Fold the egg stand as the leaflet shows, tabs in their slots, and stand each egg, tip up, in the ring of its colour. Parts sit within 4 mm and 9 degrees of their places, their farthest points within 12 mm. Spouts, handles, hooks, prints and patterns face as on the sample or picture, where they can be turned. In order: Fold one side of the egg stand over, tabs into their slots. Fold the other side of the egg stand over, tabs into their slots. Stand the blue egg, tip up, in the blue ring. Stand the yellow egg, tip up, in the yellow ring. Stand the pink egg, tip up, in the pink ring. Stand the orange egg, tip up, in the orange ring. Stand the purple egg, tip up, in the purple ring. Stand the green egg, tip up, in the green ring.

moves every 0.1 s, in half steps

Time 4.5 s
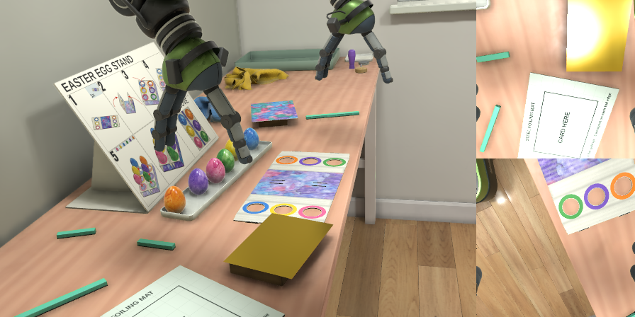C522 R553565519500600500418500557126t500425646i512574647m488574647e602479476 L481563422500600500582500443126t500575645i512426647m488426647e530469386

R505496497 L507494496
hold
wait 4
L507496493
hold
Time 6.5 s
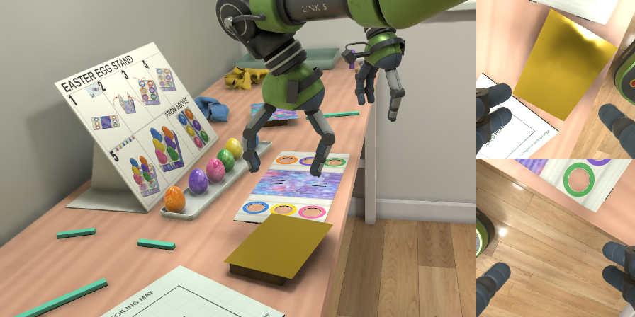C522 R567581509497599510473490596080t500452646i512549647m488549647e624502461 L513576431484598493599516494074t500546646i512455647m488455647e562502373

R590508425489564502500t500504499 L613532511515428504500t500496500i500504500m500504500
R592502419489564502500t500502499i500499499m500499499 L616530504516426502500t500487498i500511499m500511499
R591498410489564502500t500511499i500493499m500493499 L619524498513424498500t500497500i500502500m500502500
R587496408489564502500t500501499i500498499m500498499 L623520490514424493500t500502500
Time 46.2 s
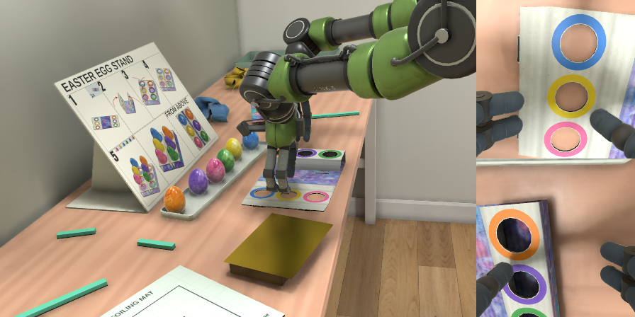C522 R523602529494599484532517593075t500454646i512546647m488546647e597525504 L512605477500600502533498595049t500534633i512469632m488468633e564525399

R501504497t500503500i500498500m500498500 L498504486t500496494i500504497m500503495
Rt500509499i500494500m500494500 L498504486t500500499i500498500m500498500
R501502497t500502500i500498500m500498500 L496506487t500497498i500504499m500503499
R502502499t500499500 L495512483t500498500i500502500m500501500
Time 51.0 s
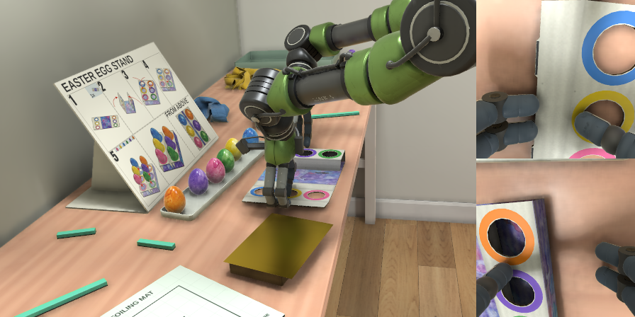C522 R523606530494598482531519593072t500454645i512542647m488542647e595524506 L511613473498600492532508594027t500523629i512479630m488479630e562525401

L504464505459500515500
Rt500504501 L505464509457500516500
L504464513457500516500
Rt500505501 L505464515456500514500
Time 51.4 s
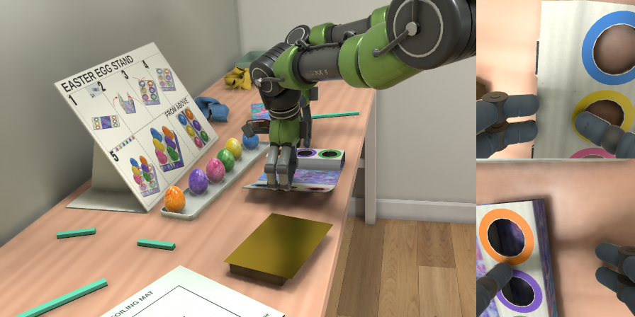C522 R523606530494598481531520593072t500454645i512542647m488542647e595525506 L511607474489594467530535589027t500523629i512479630m488479630e559524407

L505464517456500514500
Rt500506502 L506466519457500516500
L509466522457500516500
L510468524457500516500
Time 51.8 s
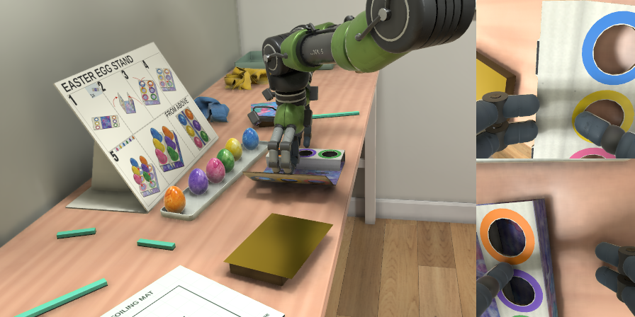C522 R523606530493598481531520593071t500454646i512542647m488542647e595525506 L512601477481580443525560576027t500523629i512479630m488479630e555521419

Rt500507501 L510470526456500514500
L509474522460500513500
Rt500507500 L509478520466500511500
Rt500508500 L507484515477500507500
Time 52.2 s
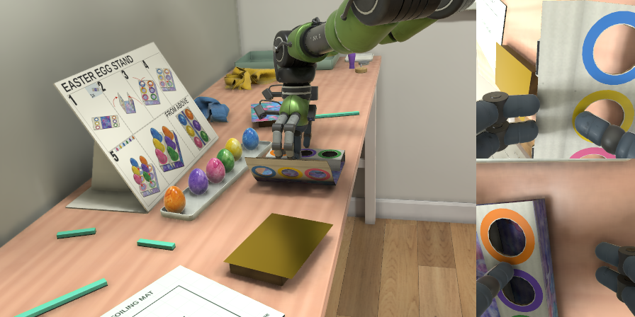C522 R523606530493598481531520593071t500454646i512542647m488542647e595525506 L513596480475563426520578559027t500524629i512480630m488480630e552514435

L505488509485500505500m500505498
R501512497
Rt500509500 Lm500504498
Lt500492496i500504499
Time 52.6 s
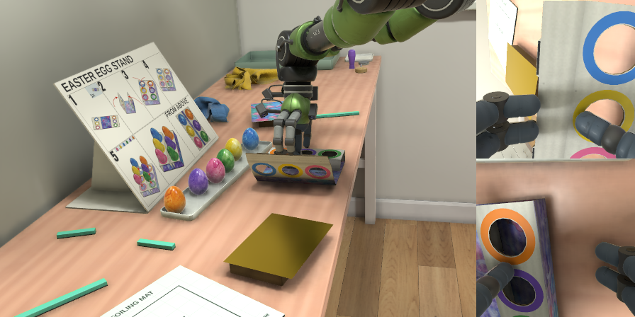C522 R523606530493598481531520593071t500455646i512542647m488542647e595525506 L514595481474558423519581555027t500524629i512480630m488480630e551511441

Rt500509500 L499498498502502499500
R502512499t500509500 L498504492510500497500
L496510487519500494500
Rt500510500 L493516479532500490500
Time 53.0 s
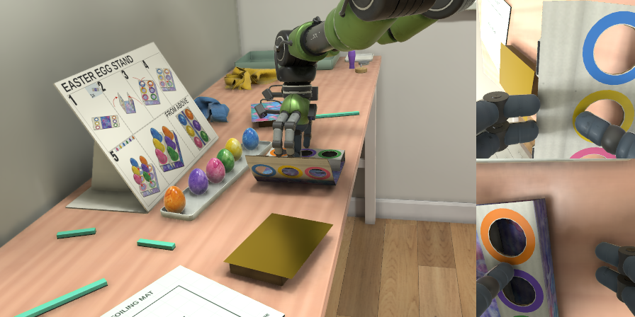C522 R523606530493598481531520593071t500455645i512542647m488542647e595525506 L513596480475564427520577561027t500524629i512480630m488480630e552513437

L492520473538500488500t500494497i500503499m500503499
L492518475538500488500t500498499i500501499m500501499
L493514479532500490500t500501500i500499500m500499500
L496506489521500493500t500503500i500498500m500498500
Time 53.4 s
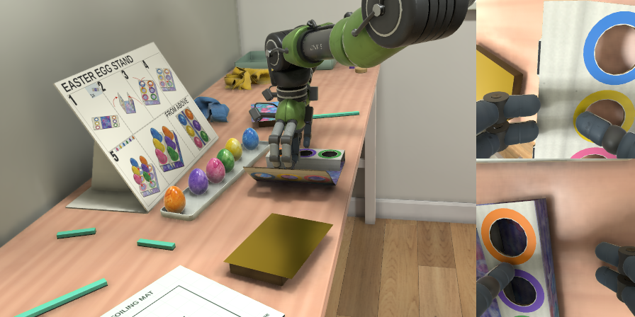C522 R523606529493598481531520593070t500455645i512542647m488542647e595525506 L512599477480580443525560576028t500525629i512480630m488480630e555520422

Rt500510501 L500502494511500496500t500504500i500496500m500496500
L501502497508500498500t500504500i500495500m500495500
L501502496510500497500t500506500i500491500m500491500
Rt500511500 L501506489520500491500
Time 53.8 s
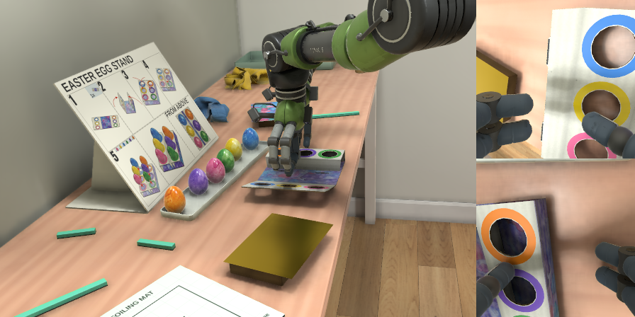C522 R523606530493598481531520593071t500455646i512542647m488542647e595524506 L512600476482584448526555579040t500530629i512473630m488473630e556521418

L503508482532500488500t500495500i500505500m500504500
L505508475541500485500t500489500i500505500m500505500
L507506475544500486500t500494500i500504500m500504500
L511504474544500486500t500498499i500502500m500502500
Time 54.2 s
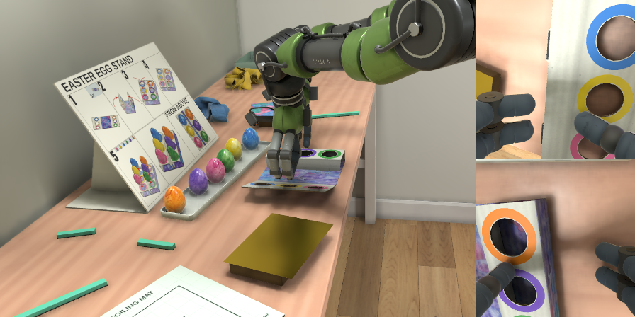C522 R523606529493598481531520593070t500456645i512542647m488542647e595525506 L513602473490595469530532590030t500523629i512476630m488476630e560524406

Rt500511500 L515502474544500486500t500497500i500503500m500503500
L517502476544500486500i500505500m500505500
L516504478544500486500t500500501i500501500m500500501
L512514484542500487500t500497498i500503499m500503499
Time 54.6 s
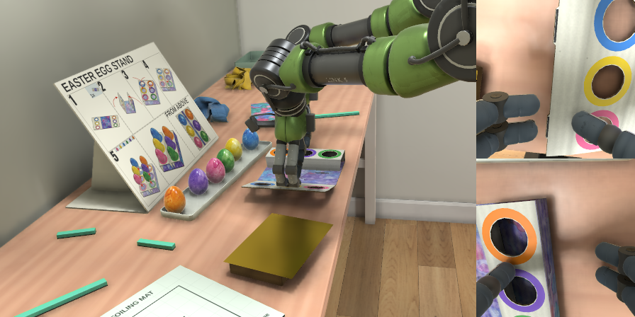C522 R523606529493598481531520593070t500456645i512542647m488542647e595525506 L516602469498600496532505595025t500522629i512479630m488479631e568525395

L508524491539500485500t500499500i500501500m500502500
L504532501536500487500t500497499i500502500
L503532503532500488500t500495498i500503499m500503499
Rt500511500 L501524504523500493500t500493497i500505498m500505498
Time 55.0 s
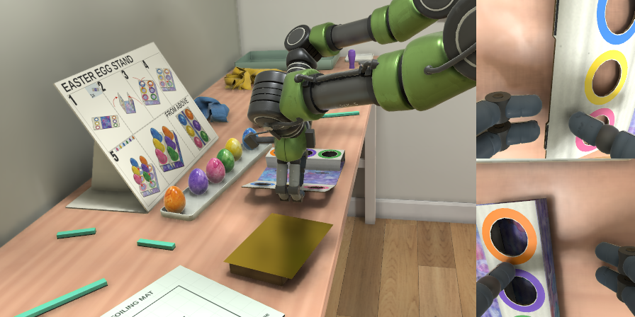C522 R523606529493598481531520593070t500456645i512542647m488542647e595525506 L517607469506598517531482593018t500517628i512482630m488482630e570525392

Lt500502501i500500501m500500501
hold
Lt500505503
hold
Li500499500m500499500
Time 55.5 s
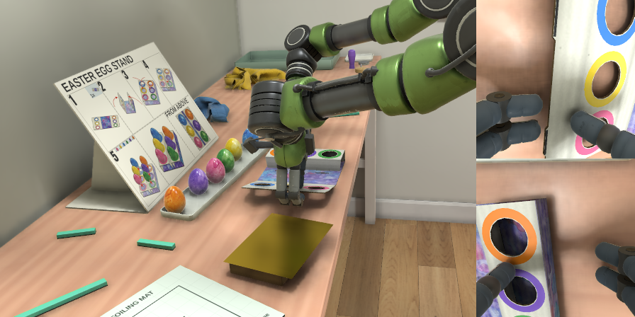C522 R523606529493598481531520593070t500456645i512542647m488542647e595525506 L517608470507598520531479593022t500520630i512481631m488481631e570525393

hold
hold
L501500502
hold
Rt500512500
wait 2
L502512508492500502500
L506524513483498505500
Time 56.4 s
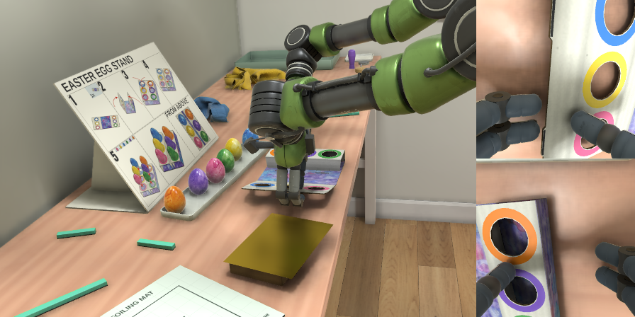C522 R523606529493598481531520593070t500456645i512542647m488542647e595525506 L517609470506598518531481593022t500520630i512481631m488481631e570525393

L507526515471498509500
L506520513464498513500
L504512511459500515500m500502499
Rt500510500 L502508512455500516500i500502499
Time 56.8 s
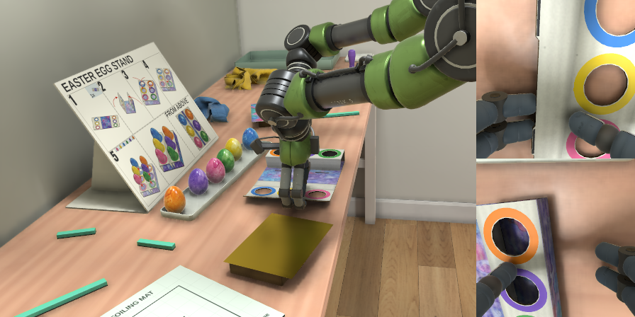C522 R523605529493598481531520593068t500457645i512542647m488542647e595525506 L518613471499600497531503595023t500519629i512479631m488478632e567525396

L503502516456500514500i500503499m500504498
L504498520460500513500t500502501i500504499m500505498
L505494522469500510500
Rt500508501 L507494521481500506500t500505502i500502499m500503498
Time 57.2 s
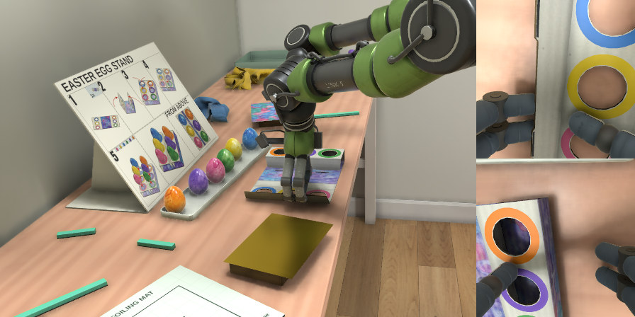C522 R523605529493598481531520593067t500458645i512542647m488542647e595525506 L518613473492597475530526592022t500519629i512479631m488480631e562525403

L507496521494500502500t500506502i500502498
Rt500507501 L506498519508500498500m500502498
L506500519519500494500t500504501
L506500519527500492500
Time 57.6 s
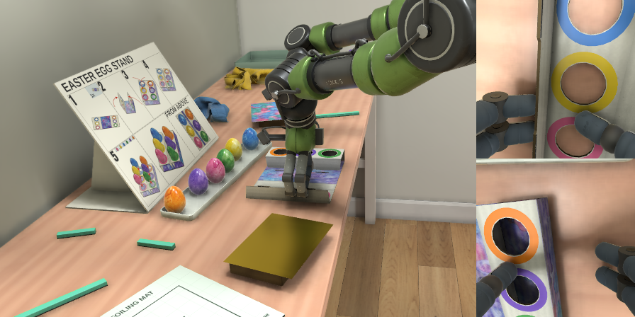C522 R523605530493598481531520593068t500457646i512542647m488542647e595525506 L519612477493598480531521593027t500524630i512480630m488480629e562524404

Rt500507500 L506498519532500490500i500501499
L508498518534500487500t500499499m500501500
Rt500506500 L508500518530500490500t500498499
L506504519525500492500i500501500m500501500
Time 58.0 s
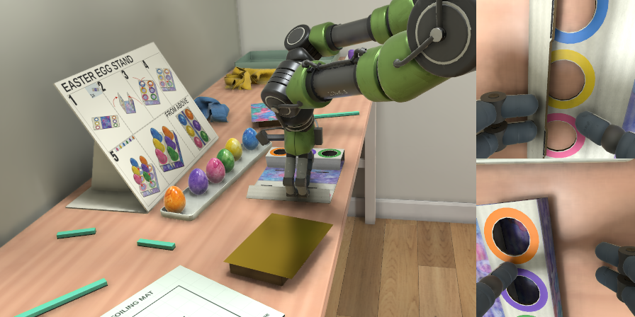C522 R523605530493598481531520593068t500458646i512542647m488542647e595525506 L521612480499600498531502595028t500524630i512478630m488479630e564525400

L505506517517500495500t500498500i500502500m500502500
Rt500505500 L504508513511500496500
hold
Rt500505501
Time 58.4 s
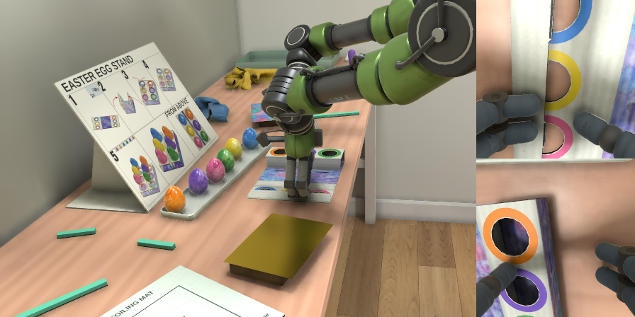C522 R523606530493598481531520593069t500457645i512542647m488542647e595525506 L521613482501600505531495595025t500522630i512480630m488480630e564525400

Rt500505501 Lm500501501
Li500500501
Rt500505501
Rt500504501 Li500499501
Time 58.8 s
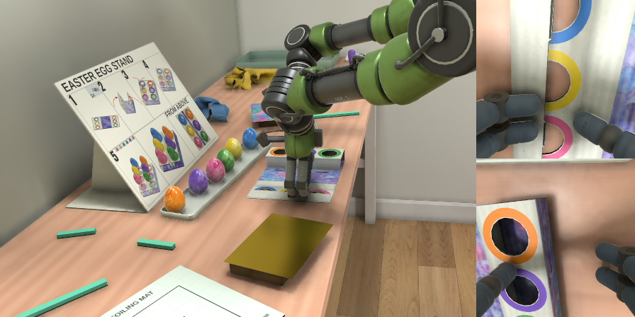C522 R523605530493598481531520593069t500457646i512542647m488542647e595525506 L521613482501600505531495595025t500522630i512480630m488480630e564525400

hold
hold
Lm500500501
Rt500504500
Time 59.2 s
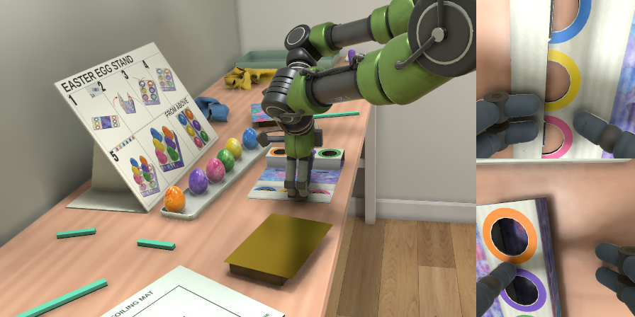C522 R523605530493598481531520593069t500456646i512542647m488542647e595525506 L521613482501600505531495595025t500522630i512480631m488480631e564525400

Li500498500m500499500
Li500499500
hold
hold
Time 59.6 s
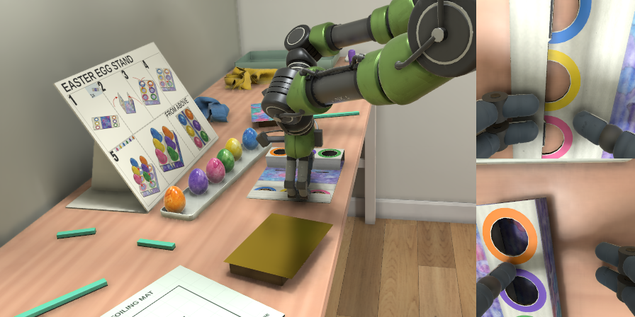C522 R523606530493598481531520593069t500456645i512542647m488542647e595525506 L521613482501600505531495595025t500522630i512479630m488480630e564525400

L501496496m500499501
Rt500503501 L499490490502500499500t500504500i500495501m500494501
L498480482506500498500t500510500i500487501m500487501
L498476475511500496500i500486500m500485500
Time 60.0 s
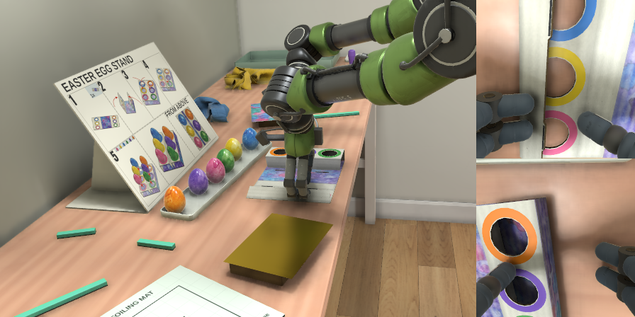C522 R523606530493598481531520593069t500456645i512542647m488542647e595525506 L521611480502600507531493595038t500528630i512472631m488473631e565525398

L501478477513500496500i500489500m500491500
L505486482513500496500i500498500m500498500
L505490488511500496500i500502500m500502500
L505492488511500496500
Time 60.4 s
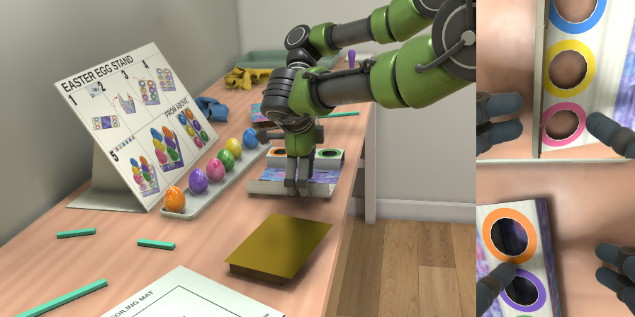C522 R523606530493598481531520593069t500456645i512542647m488542647e595525506 L522608477505599514531485594047t500532630i512467631m488468631e568525394

L505492490511500496500
Rt500503501 L505492490510500497500
hold
L501498496504500499500
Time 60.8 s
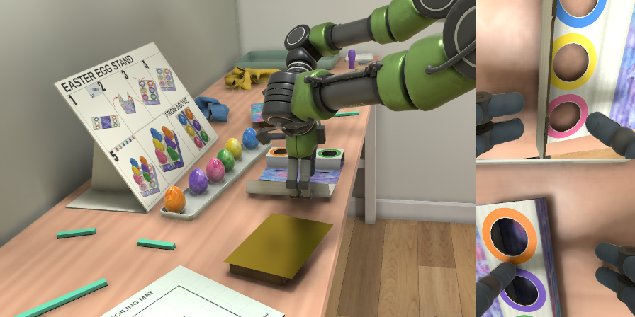C522 R523605530493598481531520593069t500456645i512542647m488542647e595525506 L523607476506598519531480593046t500532630i512468631m488468631e571525392

hold
hold
hold
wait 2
L505500503498500501500t500509510i500492510m500492510
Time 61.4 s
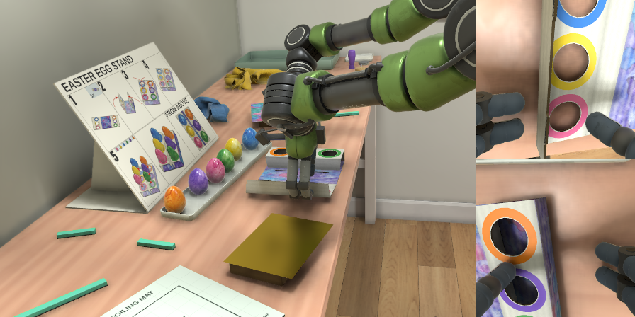C522 R523605530493598481531520593069t500456645i512542647m488542647e595525506 L523607476506598520531479593047t500532630i512468631m488468631e571525392

L511502503496498501500t500508510i500494509m500494509
Rt500502501 L516502505494498502500t500506508
L518502505492498502500t500503504i500497504m500497504
L519502507492498502500
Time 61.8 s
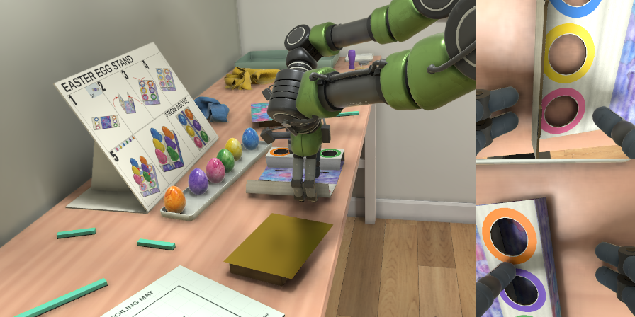C522 R523605530493598481531520593069t500456646i512542647m488542647e595525506 L525607477505598517530483594063t500541640i512461641m488461641e571525391

L520502510492498502500
L519502513
L514498517
L509490516
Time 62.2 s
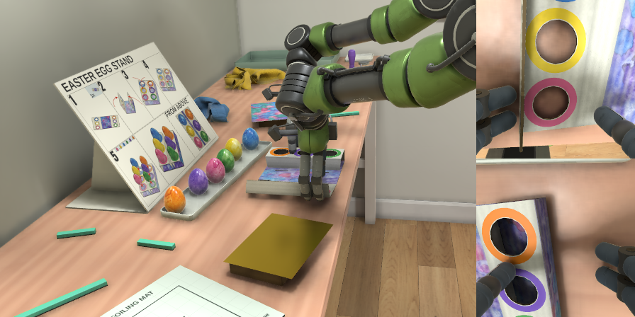C522 R523605530493598481531520593069t500456646i512542647m488542647e595525506 L528608479504599514529486594065t500541641i512459642m488459642e571525391

L504482513
L504476511
L504474511
L505474515
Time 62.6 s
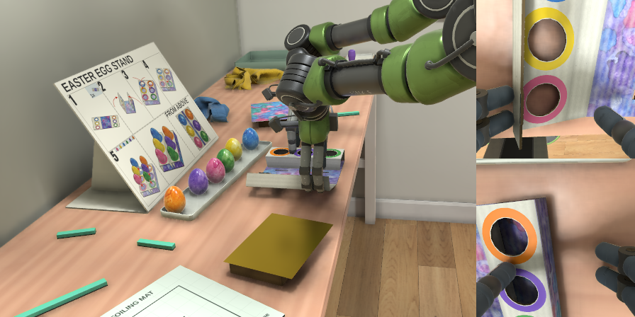C522 R523605530493598481531520593069t500456646i512542647m488542647e595524506 L529604481504599514529486594066t500541641i512458642m488458642e571525391

L505476517i500502500
L507476523m500503500
L508478527i500504500
L510478532i500505499m500505499
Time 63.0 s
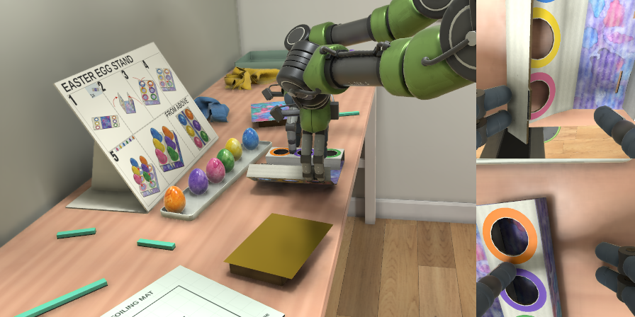C522 R523605530493598481531520593069t500457646i512542647m488542647e595524506 L530599484504599513529486595069t500541641i512455642m488455642e570525391

L510482537i500507499m500507499
L511486541i500508499m500508499
Rt500501501 L512492544i500510500m500510500
Rt500500501 L511502543i500510500m500510500
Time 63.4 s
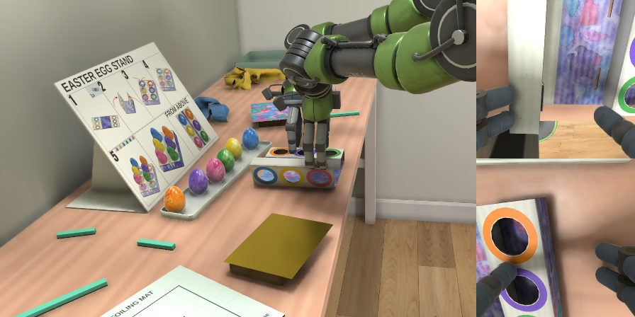C522 R523605530493598481532520593069t500457646i512542647m488542647e595524506 L532596491504599513529486595065t500541641i512460641m488460641e568525394

L511512536
L508522527
Rt500501500 L506528519
L505524515i500499501m500499501
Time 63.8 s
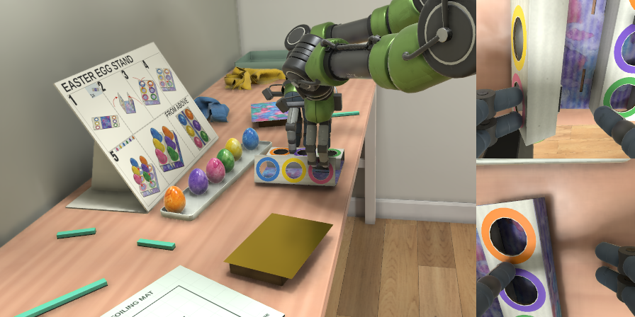C522 R523605530493598481531520593070t500456646i512542647m488542647e595525506 L533600496504599513529486595059t500541641i512465641m488465641e566525398

L505510517i500497501m500497501
L507500521500500500500i500496501m500496501
L507496523i500496501m500496501
L509498522m500496501
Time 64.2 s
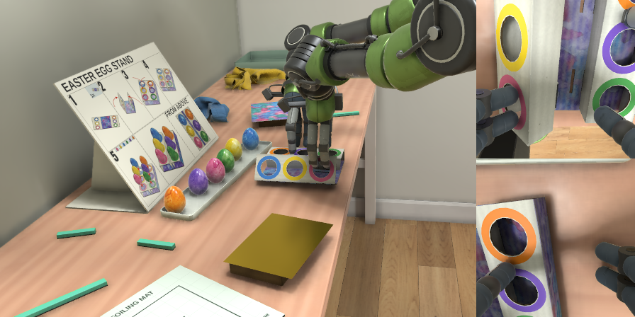C522 R523606530493598481531520593070t500456645i512542647m488542647e595525506 L534600499504599513529486595064t500541641i512460642m488460642e565525401

L509500520i500498500m500497500
L509502520
L507502521
L506504519
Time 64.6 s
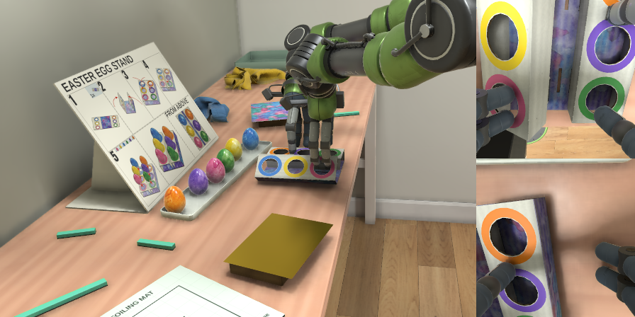C522 R523606530493598481531520593070t500456645i512542647m488542647e595525506 L536600503504599513529486595067t500541641i512458642m488457642e564525403

L505506517m500501500
L505506517i500502500m500502500
L505506517i500503500
Rt500501501 L504506511m500503500
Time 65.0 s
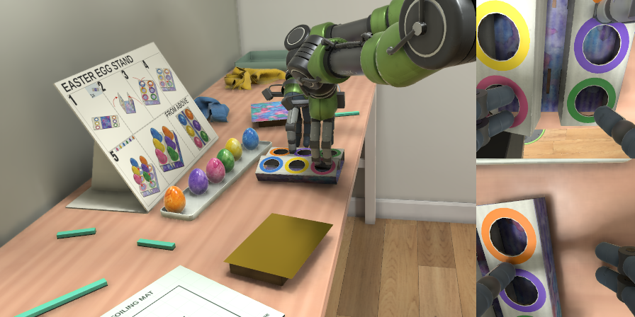C522 R523606530493598481531520593070t500456645i512542647m488542647e595525506 L536602506504599513529486595067t500541641i512458642m488457642e563524406

Lm500504499
Li500503500
Li500503500
hold
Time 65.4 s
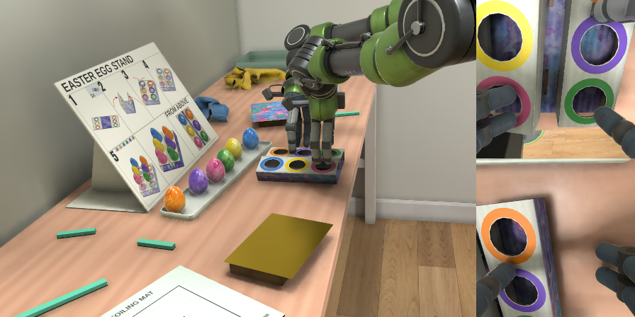C522 R523606530493598481531520593070t500456645i512542647m488542647e595525506 L537602506504599513529486595065t500541641i512459642m488460641e563524407

Lm500502500
Li500503499
L501500504
L503502510
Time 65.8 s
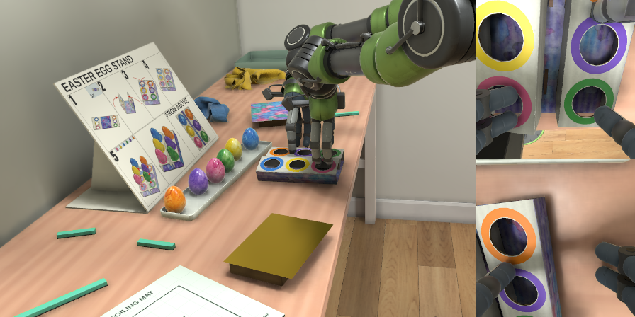C522 R523606530493598481531520593070t500456645i512542647m488542647e595525506 L537602507504599513529486595064t500541641i512461642m488461641e563524407

L504502513
Rt500502502 L506504513i500501500m500500501
L505502509
hold
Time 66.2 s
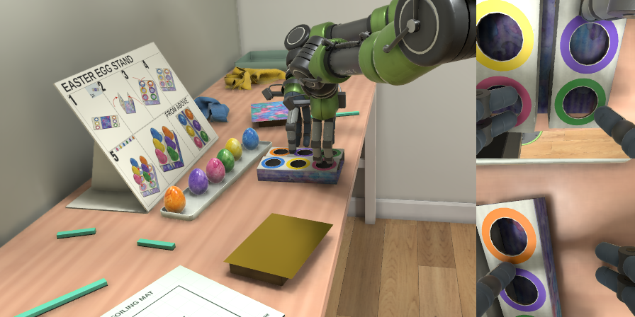C522 R523605530493598481531520593070t500456646i512542647m488542647e595524506 L537602509504599513529486595064t500541641i512460642m488460642e562524409

hold
Li500501500
Rt500501500 Li500500501
hold
L500502500
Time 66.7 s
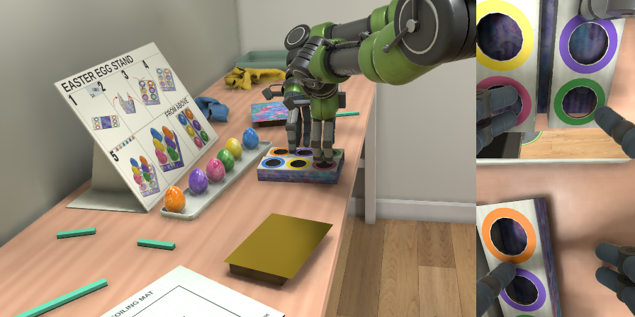C522 R523605530493598481531520593070t500456646i512542647m488542647e595525506 L537602509504599513530486595064t500541641i512460642m488460642e562524409

L503504501
L503508501
L503508501
Li500499499m500500499
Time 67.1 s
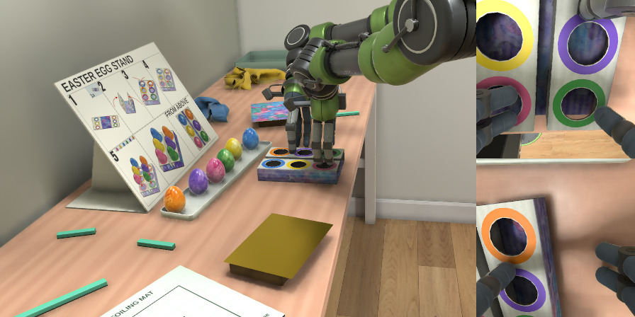C522 R523605530493598481531520593070t500456646i512542647m488542647e595524506 L538603509504599513530486595064t500541641i512460642m488460642e562524409

hold
L500504500
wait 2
L498500494
Rt500502500 L496498489
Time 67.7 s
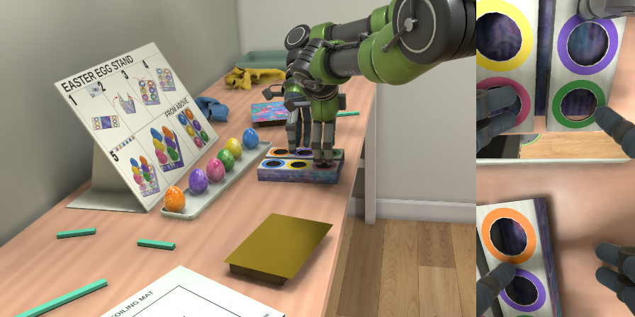C522 R523605530493598481531520593070t500456646i512542647m488542647e595524506 L537604509504599513530486595065t500541641i512460641m488460641e562524410

L495494483502498499500i500499501m500500501
L495488483
R503508495 L497480484i500500501
R503504497t500502501 L496470489i500501500
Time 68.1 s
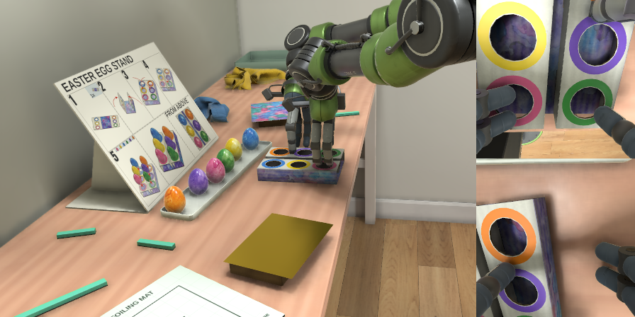C522 R523606530493598481531520593070t500456645i512542647m488542647e595525506 L537602507504599514529486595065t500541641i512459642m488459642e563524407

R501500497 L497452490
R501494497 L499436490
R501482497 L505418484
R501466497 L512412473
